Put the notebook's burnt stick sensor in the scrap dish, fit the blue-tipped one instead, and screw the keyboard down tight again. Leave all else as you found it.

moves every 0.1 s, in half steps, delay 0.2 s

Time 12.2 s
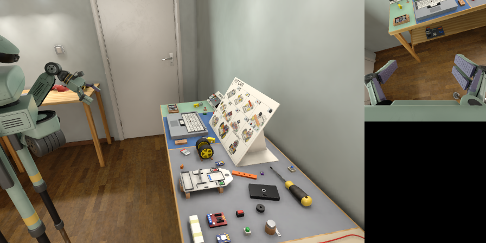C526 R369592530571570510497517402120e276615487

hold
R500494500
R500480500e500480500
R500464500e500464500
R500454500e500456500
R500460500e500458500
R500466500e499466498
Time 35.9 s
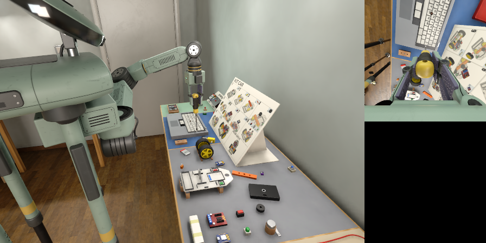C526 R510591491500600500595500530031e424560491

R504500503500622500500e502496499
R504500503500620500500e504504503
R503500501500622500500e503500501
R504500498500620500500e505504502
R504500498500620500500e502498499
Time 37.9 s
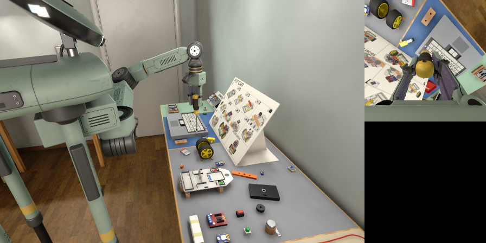C526 R510592490500600500427500568031e425560491

R503502501500400500500e492470486
R504502503500390500500
R504502503500384500500
R502502504500382500500e497480490
R502502504502384499500e500500500
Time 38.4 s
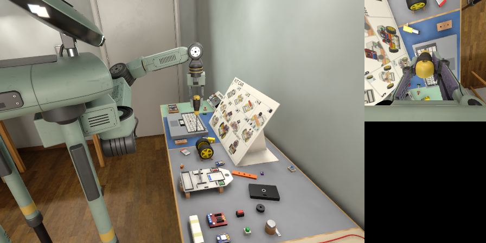C526 R511592490500600499400500498031e424555489

R502502504502382499500e501504502
R500502504502384499500e499506503
R500502504502380499500e496498497
R498502505502384499500e496502500
R497502504502382499500e495500498
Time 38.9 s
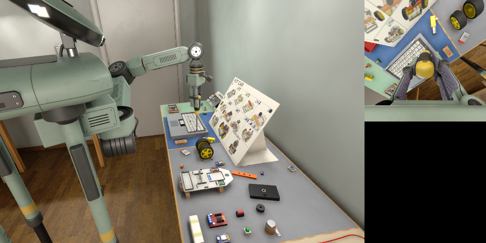C526 R511592491500600500454500411031e424553488

R497502504502384499500e496500500
R497502504502384499500e496502500
R497502504502384499500e494496497
R496502502502382499500e496502500
R497502499502384499500e494496497
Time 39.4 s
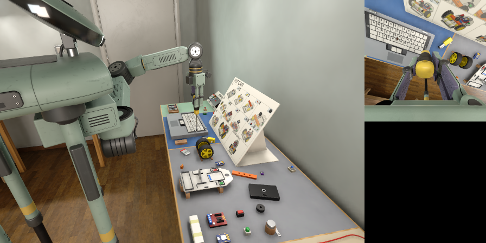C526 R510592492500600499557500418031e423553488

R497502499503384501500e495498498
R497502499503384501500e497508504
R497502499502380499500e496500500
R499502498502382499500e497500499
R499502498503386501500e500500500
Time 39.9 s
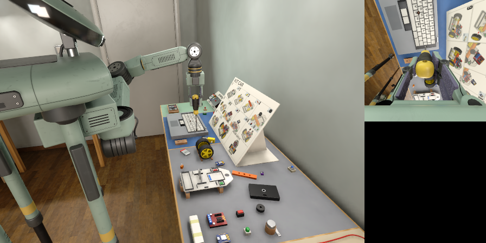C526 R510592491500600499599500511031e422553488

R501502497501404502500e499498498
R500502500500428500500e503508505
R500502500502462499500
R500502500503486501500e503510505
hold
